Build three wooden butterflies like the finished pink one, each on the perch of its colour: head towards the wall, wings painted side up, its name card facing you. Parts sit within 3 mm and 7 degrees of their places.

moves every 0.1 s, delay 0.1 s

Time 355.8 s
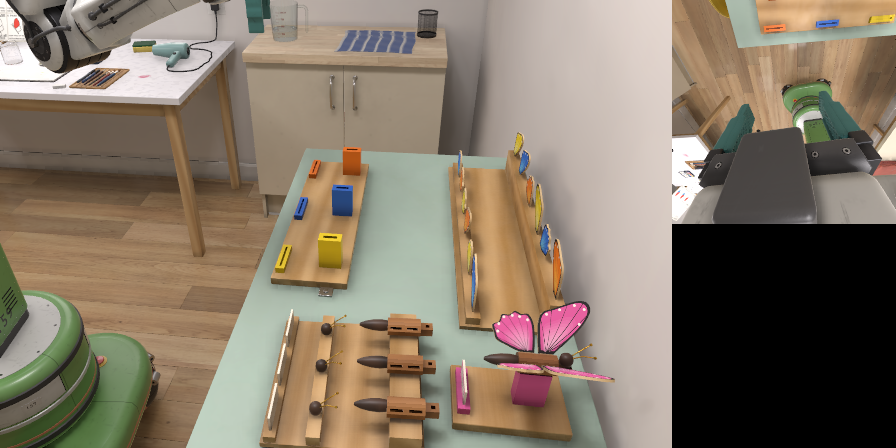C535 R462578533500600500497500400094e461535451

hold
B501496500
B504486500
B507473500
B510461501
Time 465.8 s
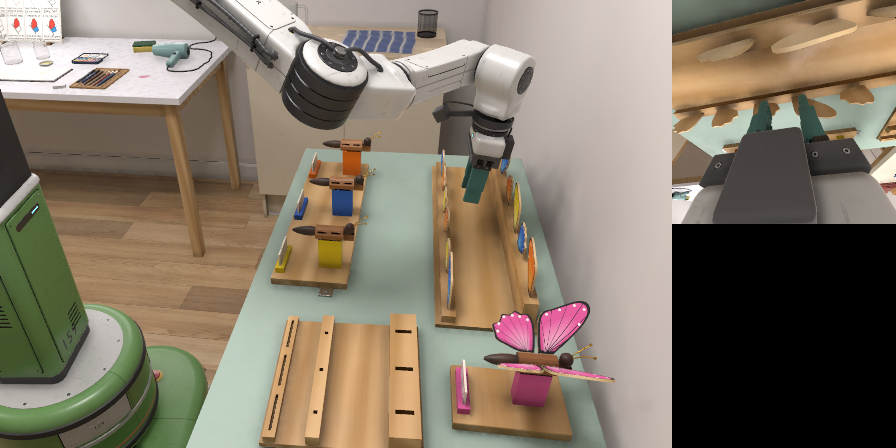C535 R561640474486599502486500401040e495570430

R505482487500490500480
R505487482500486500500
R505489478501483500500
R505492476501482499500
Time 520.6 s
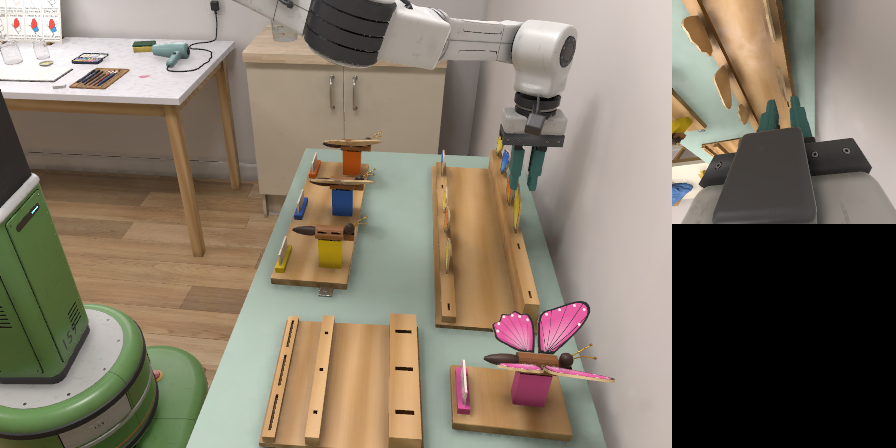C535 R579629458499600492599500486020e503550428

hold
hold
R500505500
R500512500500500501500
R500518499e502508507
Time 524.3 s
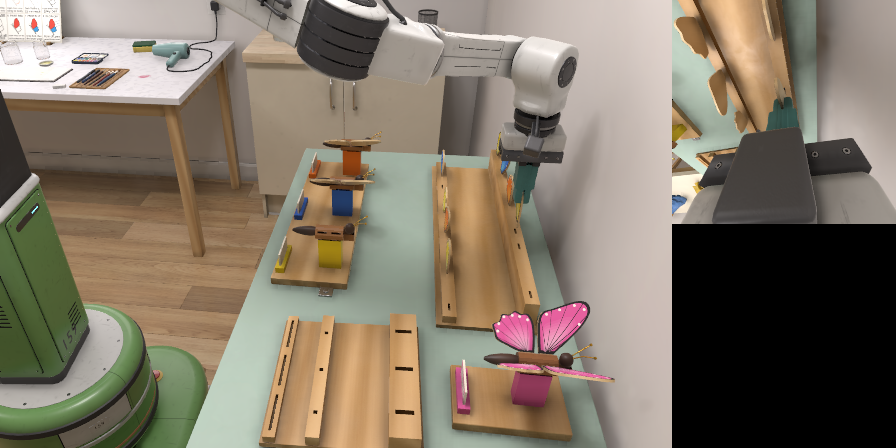C535 R579634457500600500599500487002e501553426

R496485499501502501500
R490481496503505502500e494489487
R483480493504508503500
R476483491506512505500
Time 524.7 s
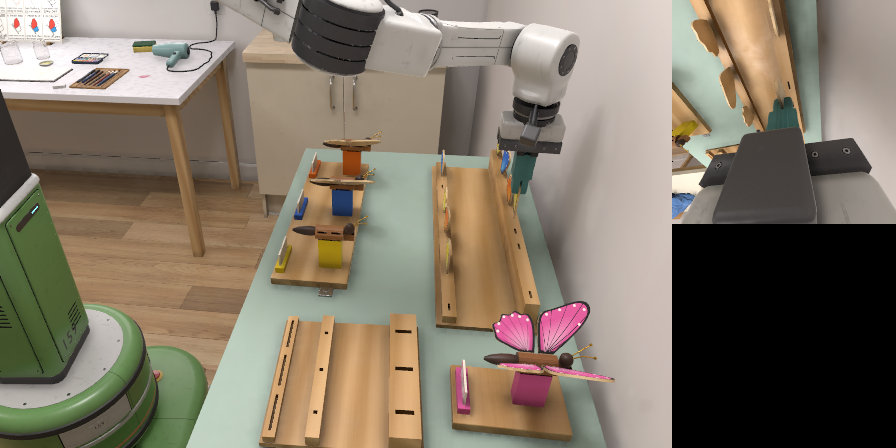C535 R575628456499600503598502481002e500551423

R471487490508514506500
R469490489508515507500
R469491489508515507500e475501477
R469492490508515507500e474501478
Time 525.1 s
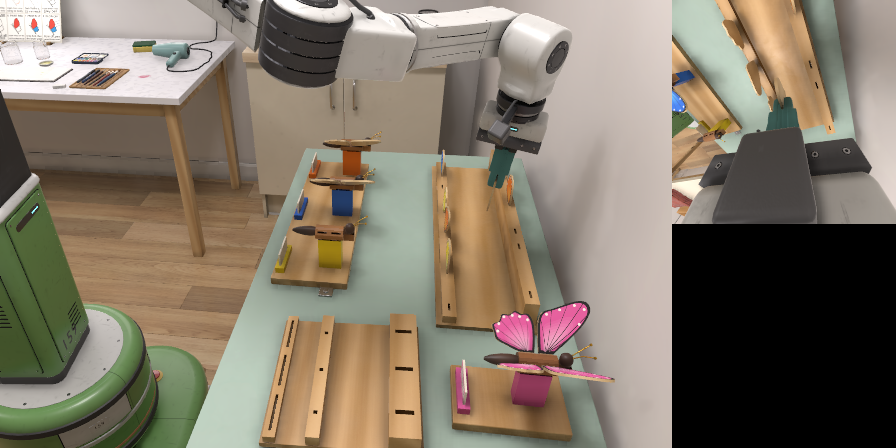C535 R563622452492599515592513462002e490550413

R470492489508515507500e472503479
R470493490509515507500e470506481
R470495490508515506500e469506482
R470496489508515506500
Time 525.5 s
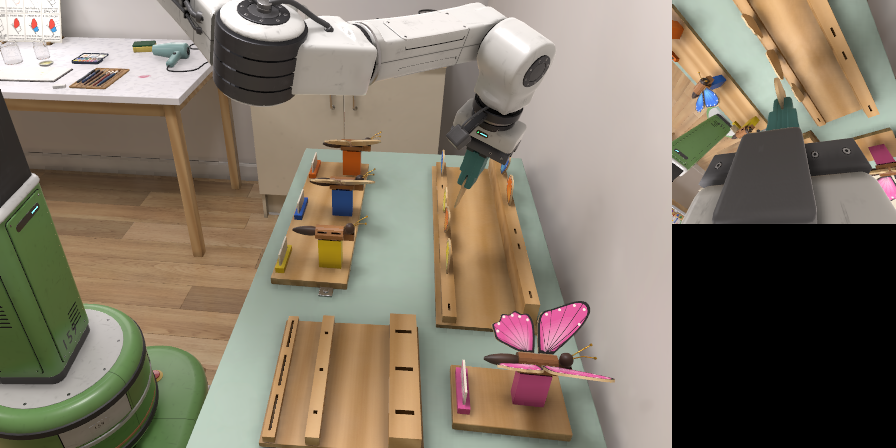C535 R550619447488595529579527445002e478552404

R470497489508515507500
R470498489508515507500
R471499489508515506500
R471500490508515506500e464509490
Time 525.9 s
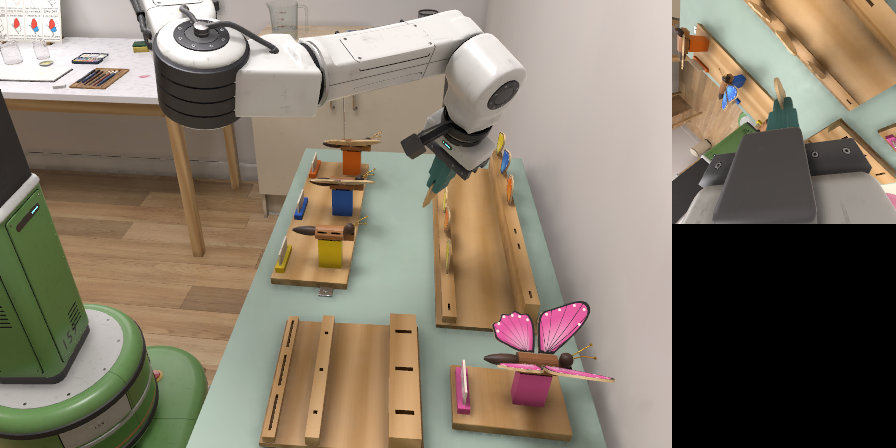C535 R537618443488590543561541432002e463555397

R471501489508515507500e464506491
R471502489508515507500e463507493
R471503489508515506500e462510496
R471505489508515506500e461510498
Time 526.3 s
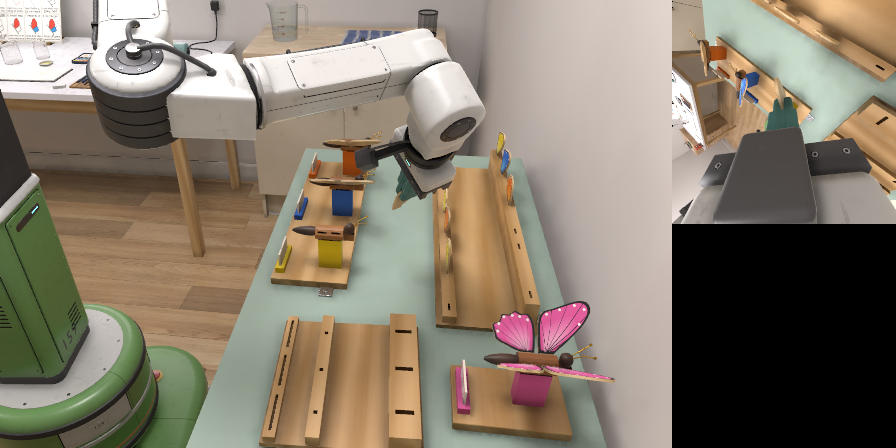C535 R524619438491583556540554426002e447559394

R472506489508515506500
R472507489508515506500
R472507488508515506500
R472508488508515507500
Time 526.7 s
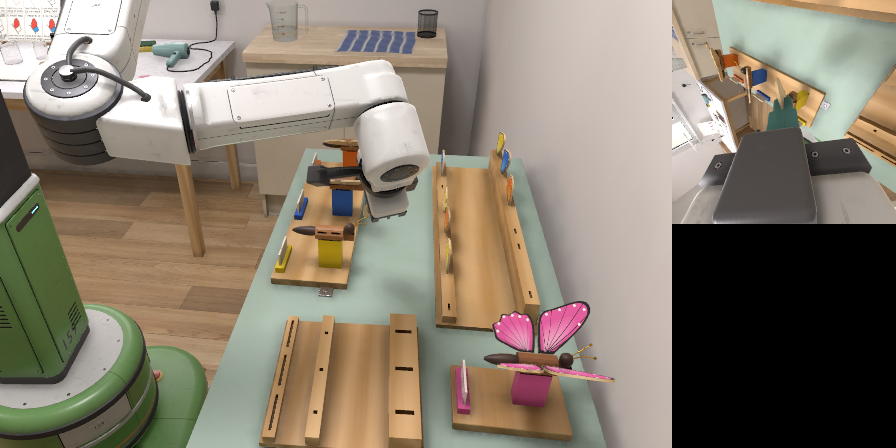C535 R512622434499575567518566427002e430564394

R473510489508514507500
R476511491507512505500
R480511495506511504500e475506507
R486513502504508504500
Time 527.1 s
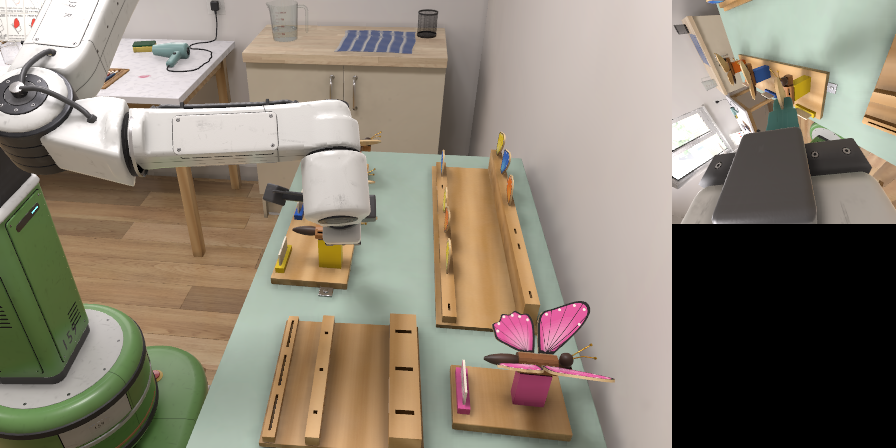C535 R501626429507567574498574433002e415568398

R492515509502505503500
R497513511501503501500
R500509509
R500505505
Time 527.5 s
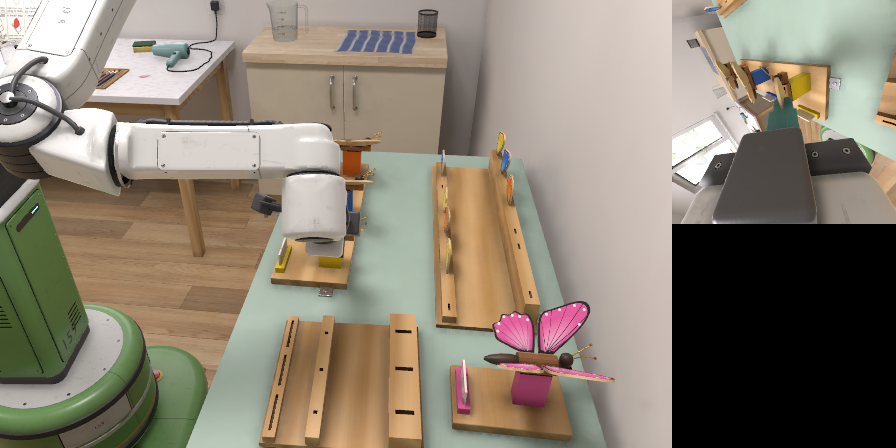C535 R498632433511564576491576436002e410572400

hold
hold
hold
R500499501500498501500
R500499501501496503500
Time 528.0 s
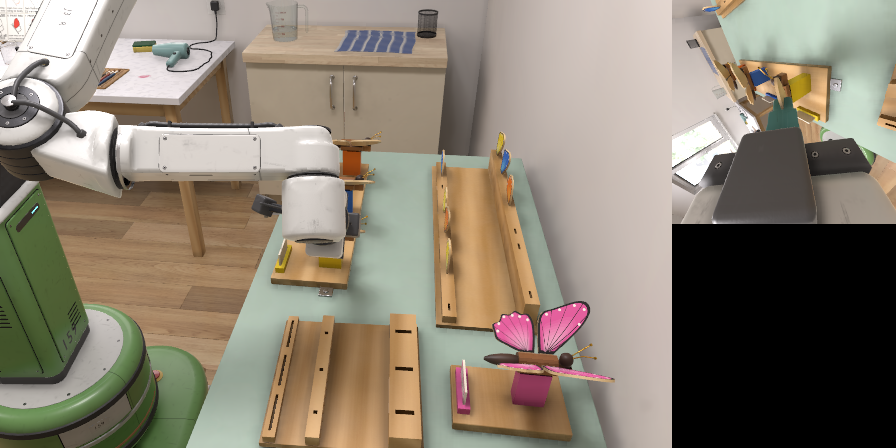C535 R498633434511564576491576436002e409573401

R500499500501496503500
R500499500501496503500
R499500500501496503500
R500500500501496503500
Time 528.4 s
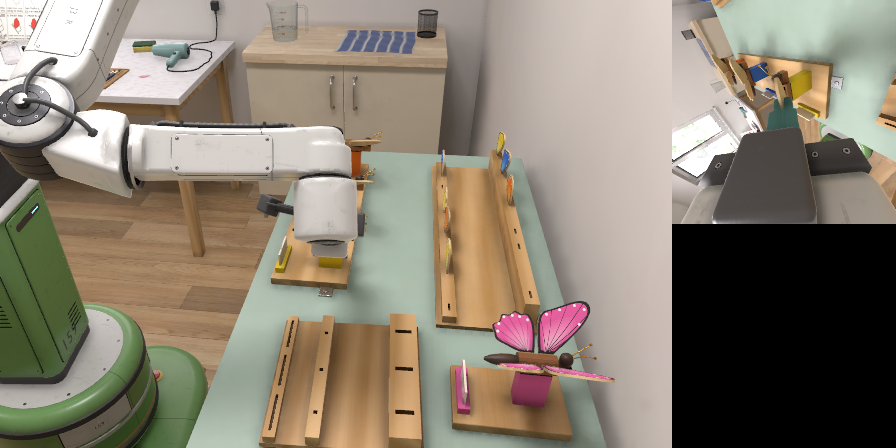C535 R498633434504564577491577437002e414572399

hold
hold
hold
R499500500
R498501501
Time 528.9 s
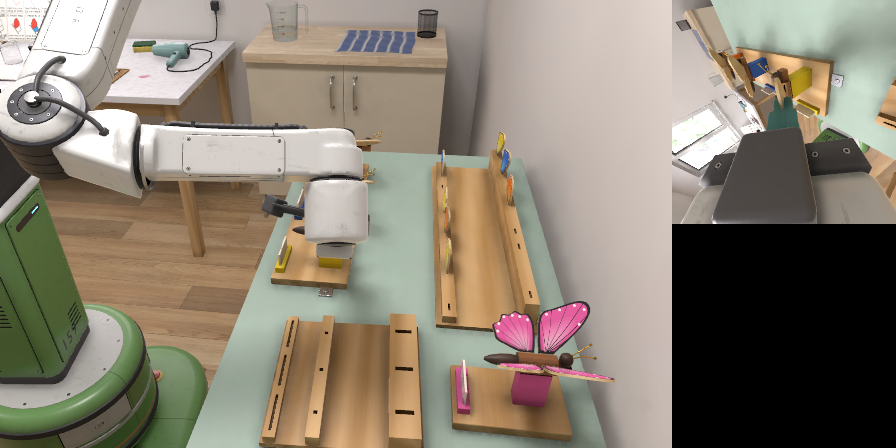C535 R498633434499563578492577437002e417571399

R499502502
R500503504
hold
hold
